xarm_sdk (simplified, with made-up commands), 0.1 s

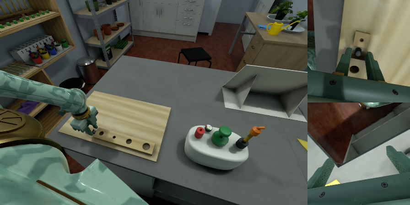R 305 -290 189, 0 0 -100, 0 100 0, 110. L 245 479 40, 0 -1 -100, 95 31 -1, 29. Base. Head 35 47. Camera 140 45 598, 56 39 -74, 57 -82 0
right.set_servo_cartesian([304.8, -289.8, 188.9, -180.0, 0.0, -180.0])
right.set_gripper_position(850)
left.set_servo_cartesian([245.1, 478.9, 40.4, -179.6, 0.5, 108.2])
left.set_gripper_position(227)
base.move(0.0, 0.0, 0.0)
head.move(34.9, 47.3)

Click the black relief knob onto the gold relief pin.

right.set_servo_cartesian([305.1, -289.5, 188.7, -180.0, 0.0, -180.0])
left.set_servo_cartesian([244.6, 478.4, 24.0, -179.6, 0.5, 108.1])
